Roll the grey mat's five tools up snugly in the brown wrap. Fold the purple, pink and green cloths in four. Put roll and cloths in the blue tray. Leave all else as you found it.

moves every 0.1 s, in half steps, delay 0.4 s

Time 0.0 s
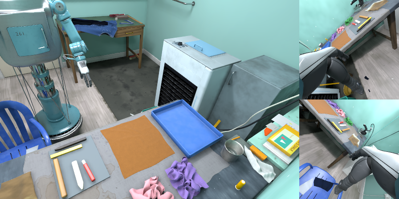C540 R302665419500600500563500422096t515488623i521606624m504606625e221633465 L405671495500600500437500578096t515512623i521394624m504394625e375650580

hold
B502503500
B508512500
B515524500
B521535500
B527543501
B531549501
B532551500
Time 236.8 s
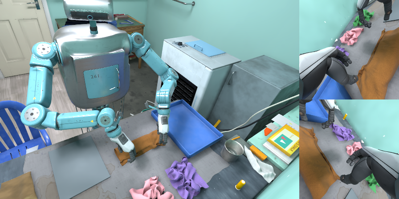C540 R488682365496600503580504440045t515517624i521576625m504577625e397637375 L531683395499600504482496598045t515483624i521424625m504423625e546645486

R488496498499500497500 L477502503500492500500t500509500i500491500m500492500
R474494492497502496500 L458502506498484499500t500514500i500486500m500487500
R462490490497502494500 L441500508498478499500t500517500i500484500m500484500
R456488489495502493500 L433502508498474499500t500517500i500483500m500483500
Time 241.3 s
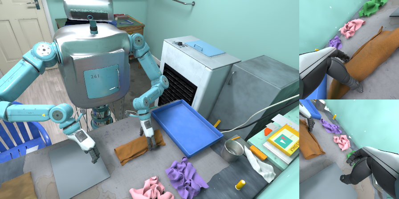C540 R451671355507600495579492439045t515517624i521576625m504577625e355626376 L513697398500600500447500585095t515508624i521398626m504398626e532658485

L465496489
L469502490
L475508491
L482512492
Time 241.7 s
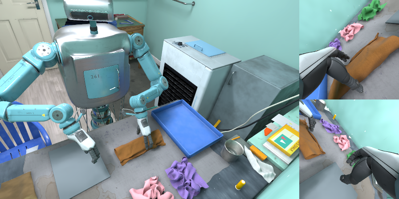C540 R451671355507600495579492439045t515517624i521576625m504577625e355627376 L508694397500600500447500585095t515508624i521398626m504398626e530658481

L490516494
L496518495
L500516496
L502516497
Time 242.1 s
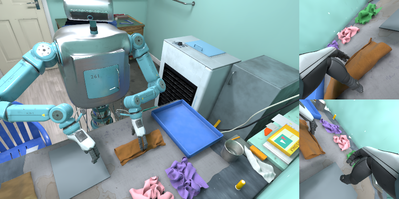C540 R451671355507600495579492439045t515517624i521576625m504577625e355627376 L502693395500600500447500585095t515508624i521398626m504398626e526659477

L505514498
L510510503
L515504506
L517502510
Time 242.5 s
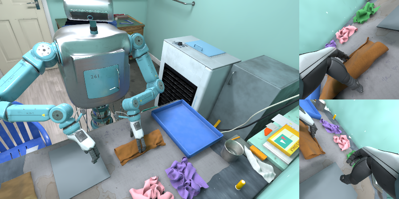C540 R451671355507600495579492439045t515517624i521576625m504577625e355627376 L500697393500600500447500585095t515508624i521398626m504398626e524660477

L517500510t500497500m500502500
L511500504t500498501i500499500m501500500
L505500498t500494502i500502501m500502500
L505500496t500497500i500503500m500504500
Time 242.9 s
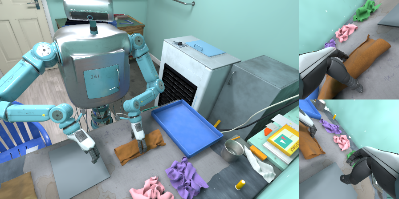C540 R451671355507600495579492439045t515517624i521576625m504577625e355627376 L502699394500600500447500585095t515508624i521398626m504398626e525660478

L503500495i500505500
L503500495m500505500e506494494
L503500495i500503500m500505500
Lt500501499i500503500
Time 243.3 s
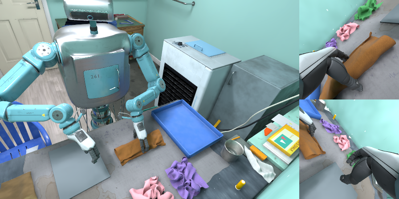C540 R451671355507600495579492439045t515517624i521576625m504577625e355627376 L504699395500600500447500585092t515506625i521399626m504399625e526660480

L501500498t500500499
Lt500497500i500503500m500503500
Lt500496500i500503500
Lt500496500
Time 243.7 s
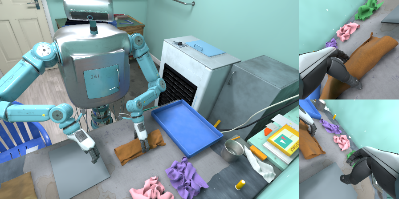C540 R451671355507600495579492439045t515517624i521576625m504577625e355627376 L505699394500600500447500585082t515502626i521404626m504405625e527659479

Lt500499500i500498500
Lt500496500i500502500m500503500
Lt500490500i500507500m500505499
Lt500486500i500510500m500506499
Lt500487500i500509500m500506500
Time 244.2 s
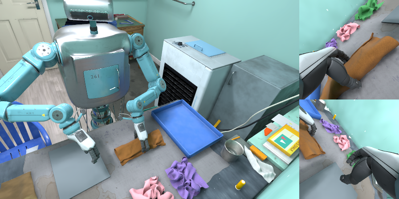C540 R451671355507600495579492439045t515517624i521576625m504577625e355627376 L505699393500600500447500585075t516499625i521409626m504409625e527659479

Lt500488499i500509499m500507500
Li500509499m500507500
Lt500488498i500510499m500508499
Lt500487498m500508499
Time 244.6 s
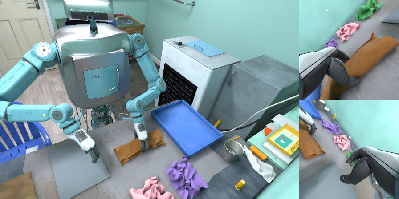C540 R451671355507600495579492439045t515517624i521576625m504577625e355627376 L505699393500600500447500585062t516491625i521414626m504413625e527659479

Lt500486499i500510499m500508499
Li500511499m500509499
hold
Lt501485499
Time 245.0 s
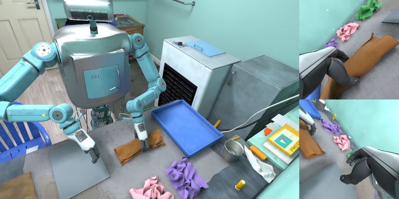C540 R451671355507600495579492439045t515517624i521576625m504577625e355627376 L505699393500600500447500585059t515490625i521416625m504415625e527659479

hold
Lt501483498
L501492498i500511499
L501484498m500508499
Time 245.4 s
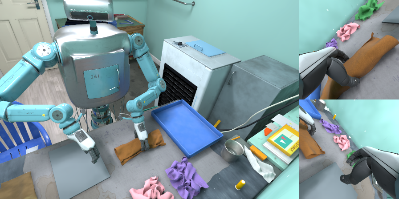C540 R451671355507600495579492439045t515517624i521576625m504577625e355627376 L505699393500600500447500585058t515491624i521417625m504417625e527659479

L500480500
L500478500t500483499
L500476500
L500472500
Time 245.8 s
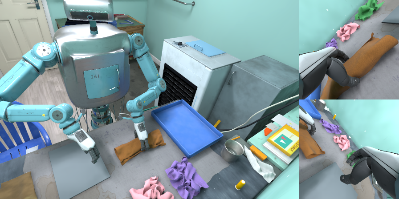C540 R451671355507600495579492439045t515517624i521576625m504577625e355627376 L505699393500600500447500585058t516490624i521417625m504417625e527659479

L502464501
L505456503
L510454506
L512456507
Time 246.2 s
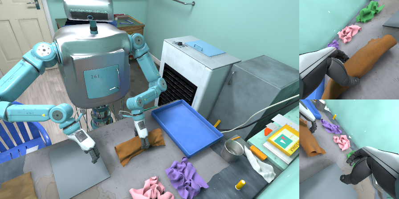C540 R451671355507600495579492439045t515517624i521576625m504577625e355627376 L505694393500600500447500585058t515491624i521417625m504417625e528658478

L514458508
L512462507
L509476505
hold
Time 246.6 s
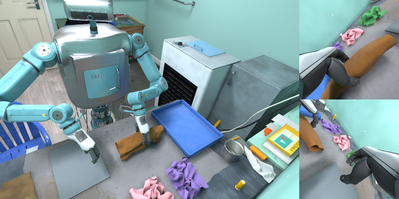C540 R451671355507600495579492439045t515517624i521576625m504577625e355627376 L507685394500600500447500585058t515491624i521417625m504417625e530656477

hold
hold
hold
hold
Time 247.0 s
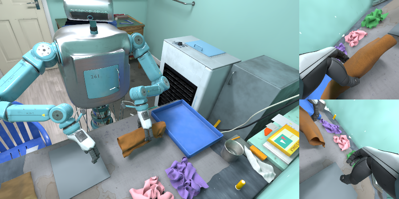C540 R451671355507600495579492439045t515517624i521576625m504577625e355627376 L509679395500600500447500585058t515491624i521417625m504417625e532654476

hold
hold
L512496507502506501500
L527492517503514502500e532484525
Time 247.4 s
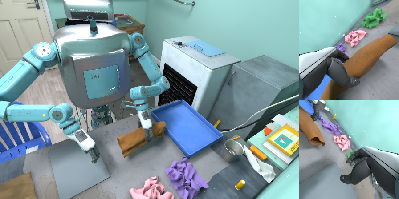C540 R451671355507600495579492439045t515517624i521576625m504577625e355627376 L509679395500600500447500585058t515491624i521417625m504417625e532654476

L544488527503520502500e546476540
L553486532505524503500e550472549
L558488535505528503500e549468555
L558488535505530503500
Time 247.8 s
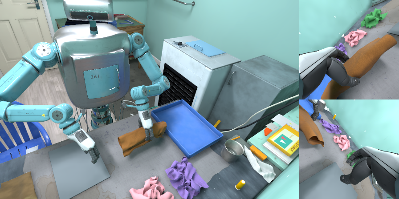C540 R451671355507600495579491439045t515517624i521576625m504577625e355627376 L510679396500600501449499586058t515491624i521417625m504417625e533654477

L557490537508528502500
L558490535508528502500
L557494534508528502500
L557496534506528501500
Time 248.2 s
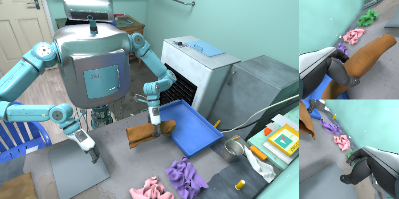C540 R451671355507600495579491439045t515517624i521576625m504577625e355627376 L522676403498600505466495594058t515491624i521417625m504417625e543648486

L555498533506528501500
L553498532507530499500
L553500532507530499500
L552500534507528499500
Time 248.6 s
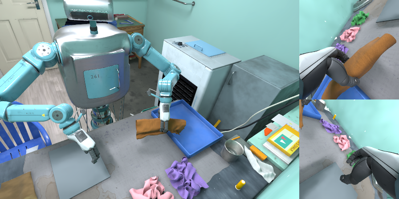C540 R451671355507600495579492439045t515517624i521576625m504577625e355627376 L534675411498599510487490599058t515491624i521417625m504417625e550641497

L550498533507528499500
L549498532507530499500
L550500530508530498500
L550500530506530497500
